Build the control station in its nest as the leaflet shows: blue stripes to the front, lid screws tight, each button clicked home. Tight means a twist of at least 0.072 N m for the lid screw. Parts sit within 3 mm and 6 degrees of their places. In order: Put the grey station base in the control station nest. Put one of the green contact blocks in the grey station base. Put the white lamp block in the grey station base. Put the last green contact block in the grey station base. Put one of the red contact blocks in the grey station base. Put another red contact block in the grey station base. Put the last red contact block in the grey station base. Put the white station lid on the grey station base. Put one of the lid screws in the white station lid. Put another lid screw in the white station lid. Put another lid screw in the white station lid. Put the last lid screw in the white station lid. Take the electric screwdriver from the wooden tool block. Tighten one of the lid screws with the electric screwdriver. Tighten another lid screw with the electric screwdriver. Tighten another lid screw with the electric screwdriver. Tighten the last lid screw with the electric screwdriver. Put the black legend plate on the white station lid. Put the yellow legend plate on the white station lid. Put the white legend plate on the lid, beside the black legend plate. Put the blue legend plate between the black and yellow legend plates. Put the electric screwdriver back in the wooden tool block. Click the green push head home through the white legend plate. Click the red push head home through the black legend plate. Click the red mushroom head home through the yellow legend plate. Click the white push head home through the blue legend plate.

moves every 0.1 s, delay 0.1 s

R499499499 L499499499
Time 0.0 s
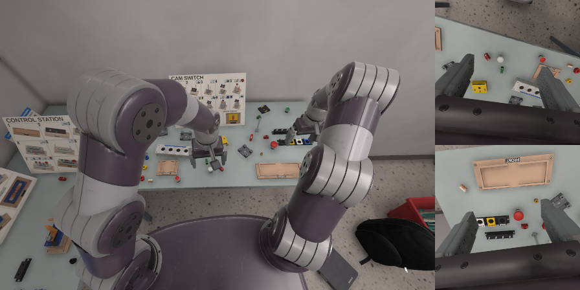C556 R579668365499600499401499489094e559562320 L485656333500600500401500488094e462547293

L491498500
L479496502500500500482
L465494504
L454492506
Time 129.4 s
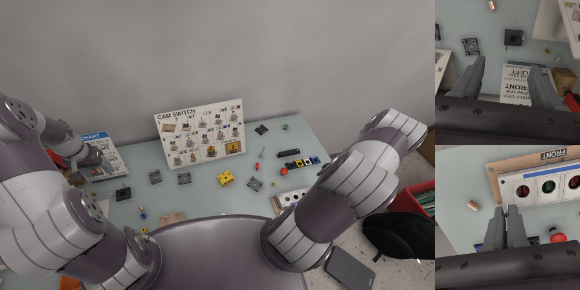C556 R608704332500600499403500477008e585584311 L387661327500600500401500483064e416552289

R499502502
R500502501
R500502500
R499501500
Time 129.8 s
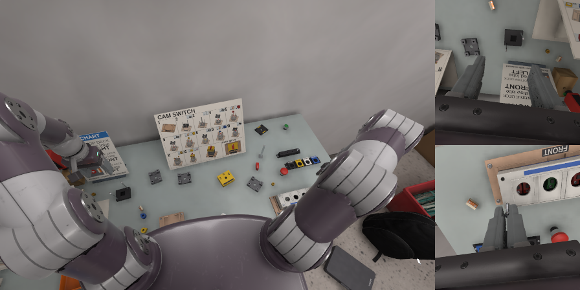C556 R608706333500600499403500477008e585585312 L387661327500600500401500483064e416552289

R499502499
R500504499
R500505499
R500504499
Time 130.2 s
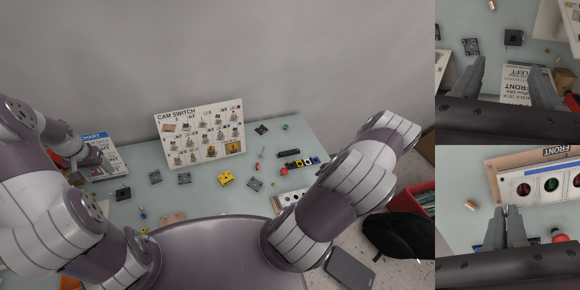C556 R608707334500600499403500477008e585586313 L387661327500600500401500483064e416552289

R500504498
R500504498
R499504499
R499504499
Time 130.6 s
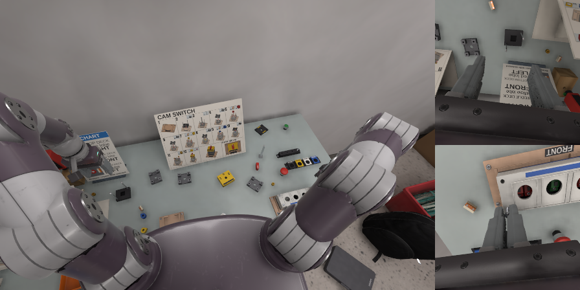C556 R608709333500600499403500477008e586588313 L387661327500600500401500483064e416552289

R500504499
R500504499
R500504499
R499504499
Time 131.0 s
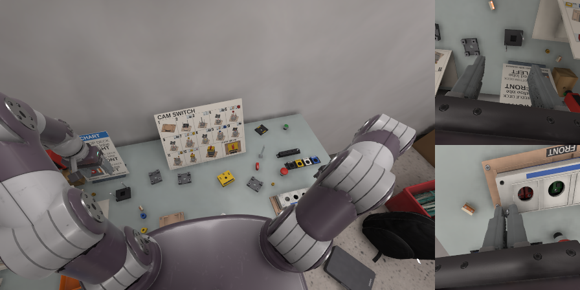C556 R608712333500600499403500477008e586590314 L387661327500600500401500483064e416552289

R499504499
R499504499
hold
R500499499
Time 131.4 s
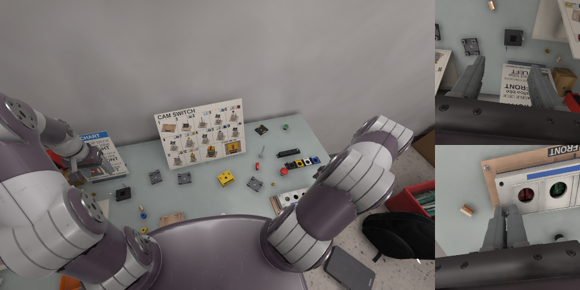C556 R608713334500600500403500477008e587592314 L387661327500600500401500483064e416552290

hold
hold
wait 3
R499499499500500500512
hold
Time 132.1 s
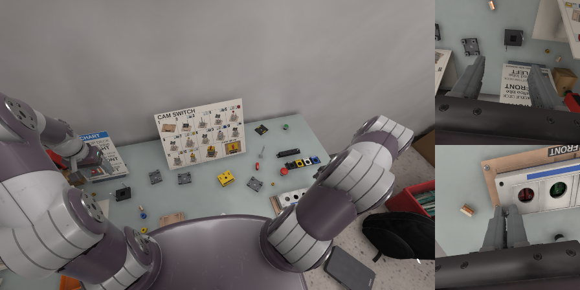C556 R608713334500600500403500477008e587592314 L387661327500600500401500483064e416552289

hold
hold
R500496498
R500492498
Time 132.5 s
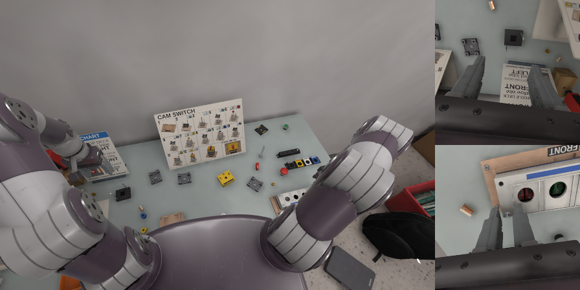C556 R608713333500600499403500477020e587592314 L387661327500600500401500483064e416552289

R500488499
R500484499
R504484507
R513486520
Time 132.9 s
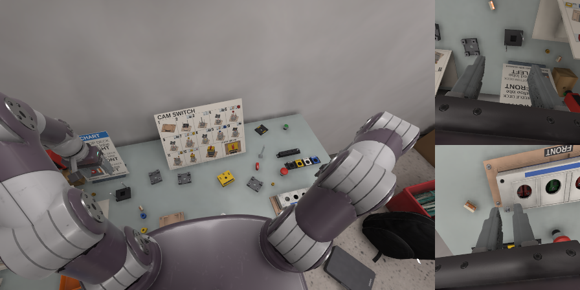C556 R608708334500600500403500477020e586588313 L387661327500600500401500483064e416552289

R522490532
R527495538
R527501539
R525506537
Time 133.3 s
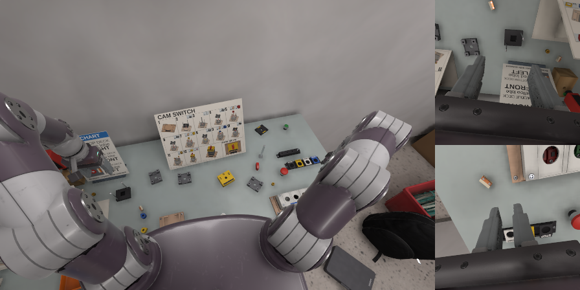C556 R618705348500600499403499477020e587591317 L387661327500600500401500483064e416552289

R520507529
R514505520
R508503512
hold
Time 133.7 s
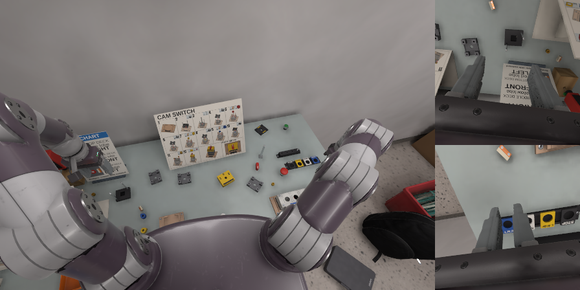C556 R625708359499600499403499477020e589603322 L387661327500600500401500483064e416552289

hold
hold
B501500500
B507504500
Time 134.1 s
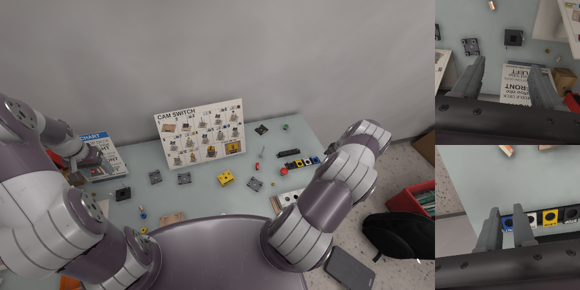C556 R626708360500600499403500477020e589605322 L387661327500600500401500483064e416552289

B519512499
B532520499
R495498504500501499500 B542525499
B548529499
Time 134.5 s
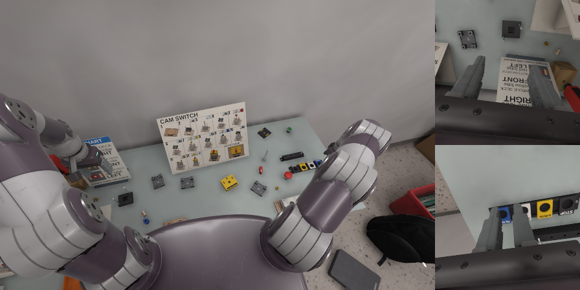C556 R624708361500600500403500478020e589604322 L386660328500600501401500483064e415552290

R499500502 B549530499
B546528499
B538523499
B527517499
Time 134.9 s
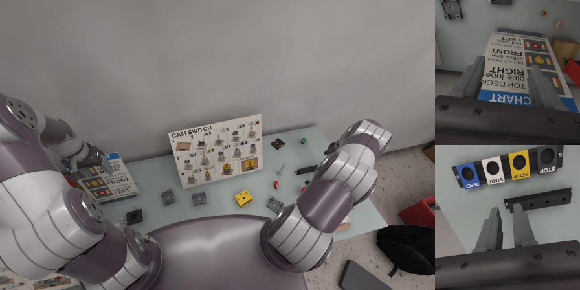C556 R626708359500600500402500478020e592605319 L388661326501600500401501483064e419552286

B514509499
hold
hold
hold
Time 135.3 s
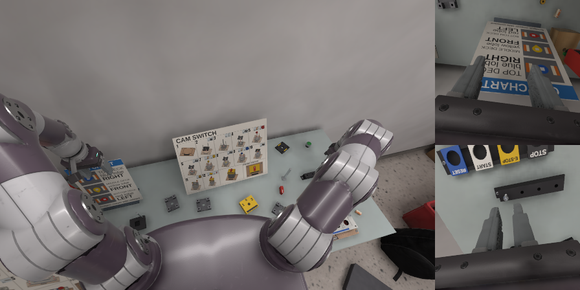C556 R626708359500600500402500478020e590604321 L388661326501600500401501483064e417552288

hold
hold
hold
hold
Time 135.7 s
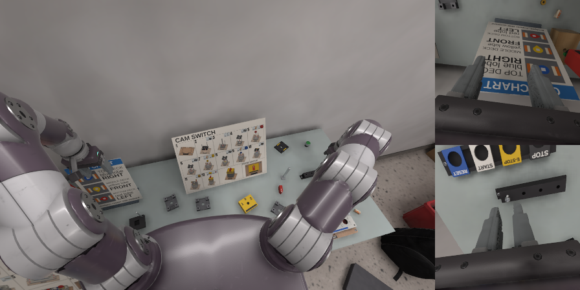C556 R626708360500600500402500478020e589605322 L387661327500600500401500483064e416552289

hold
hold
L490498494
R500500499 L477498490
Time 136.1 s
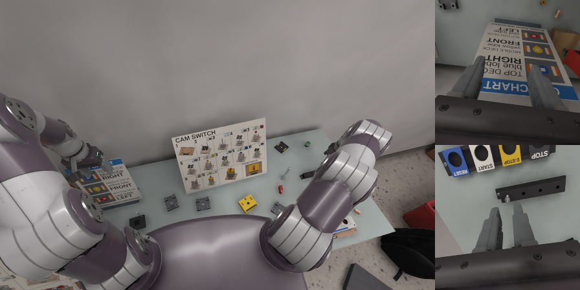C556 R626708360500600500402500478020e589604322 L387661327500600500401500483064e416552289

L464498485500499500500
L456498482
L452499482500499500500
L450500485500498501500
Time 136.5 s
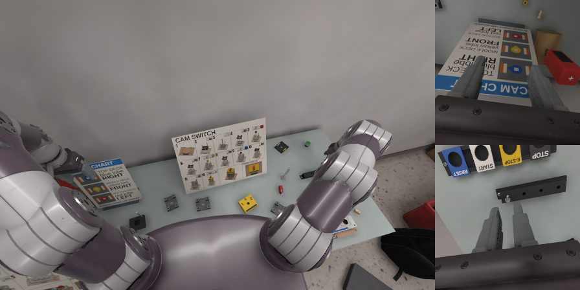C556 R626708360500600500402500478020e589605322 L371660321501600501402501482064e409554287

L450503490
L450506494499498501500
L453507498499498501500
L459508502500498501500
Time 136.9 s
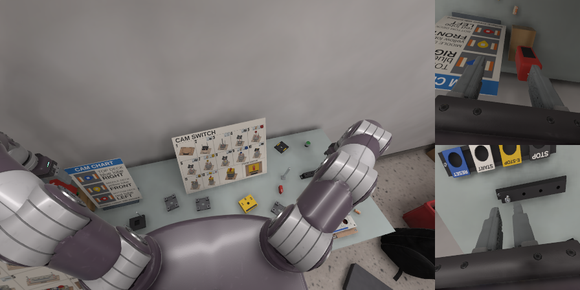C556 R626708360500600500402500478020e589605322 L351662317501600500402501479064e397561287

L472506507500497501500
L485504509
L495502506500499502500
hold
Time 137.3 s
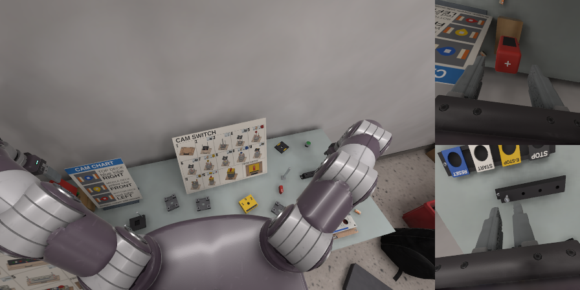C556 R626708360500600500402500478020e590605322 L341664320501600499403501476064e390569289

hold
hold
R499506497500499500500
R500514495
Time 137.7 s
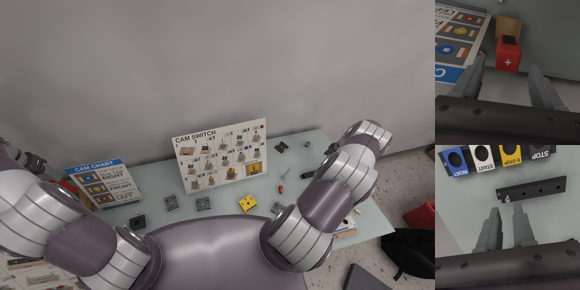C556 R626708360500600500402500478020e590605322 L341664321500600500403500476064e389569289

R500518495
R501518496
R501515497
R500511499
